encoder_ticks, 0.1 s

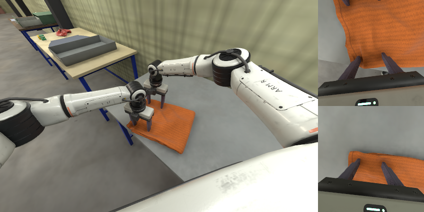R joints 89 14 -115 53 -75 67 77, 600 -140 823, 3 3 -100, -65 -76 -4, 80. L joints 80 5 -99 77 -100 80 35, 465 -22 822, 4 3 -100, -64 -76 -5, 80. Torso joints 372. Base. Head -17 49. Camera 144 -23 1339, 63 -20 -75, -30 -96 0
3058,2210,740,2654,1195,2811,2926,80,2963,2102,923,2929,908,2954,2441,80,372,0,0,2048,1852,2602

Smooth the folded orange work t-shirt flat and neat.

3052,2201,746,2653,1190,2805,2878,80,2956,2096,919,2941,903,2963,2517,80,372,0,0,2048,1853,2602
